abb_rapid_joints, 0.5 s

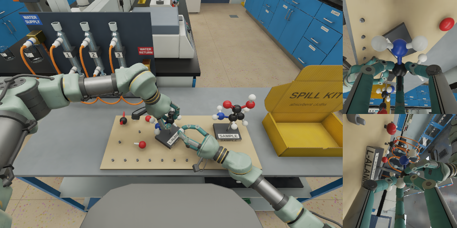R joints 9 33 -37 106 -59 18 92, 477 -44 859, 58 82 4, 12 -14 98, 18, tips 0 -16 146, 16 9 146, -15 8 146. L joints 81 26 -90 101 -123 77 105, 516 9 888, 14 -35 -93, 64 75 -19, 28, tips 0 21 145, 19 -11 145, -20 -12 145. Torso joints 354. Base. Head 0 48. Camera 104 -1 1386, 67 0 -75, 0 -100 0
T_ROB_R: MoveAbsJ [8.9,33.2,-37.3,105.6,-58.9,17.6,92.3], vmax, fine, tool0;
T_ROB_R: g_MoveTo 17.6;
T_ROB_R: Set_thumb [0.0,-15.8,145.5];
T_ROB_R: Set_index [15.8,8.5,145.6];
T_ROB_R: Set_middle [-14.6,8.3,145.7];
T_ROB_L: MoveAbsJ [81.1,26.3,-90.0,100.8,-123.3,77.3,105.0], vmax, fine, tool0;
T_ROB_L: g_MoveTo 27.7;
T_ROB_L: Set_thumb [0.0,20.7,144.6];
T_ROB_L: Set_index [18.8,-10.8,144.9];
T_ROB_L: Set_middle [-20.1,-11.6,145.4];
Set_torso [353.9];
Set_base [0.0,0.0,0.0];
Set_head [0.1,48.1];

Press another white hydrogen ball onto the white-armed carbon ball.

T_ROB_R: MoveAbsJ [9.4,33.2,-37.7,105.5,-59.0,17.3,92.8], vmax, fine, tool0;
T_ROB_R: g_MoveTo 2.7;
T_ROB_R: Set_thumb [0.0,-3.7,139.3];
T_ROB_R: Set_index [0.8,-1.5,136.6];
T_ROB_R: Set_middle [0.4,-1.7,135.6];
T_ROB_L: MoveAbsJ [81.2,26.4,-90.0,100.9,-123.4,77.4,105.1], vmax, fine, tool0;
T_ROB_L: g_MoveTo 13.0;
T_ROB_L: Set_thumb [0.0,-6.8,127.9];
T_ROB_L: Set_index [-16.6,9.0,117.2];
T_ROB_L: Set_middle [16.4,9.2,116.7];
Set_base [0.1,0.0,0.0];
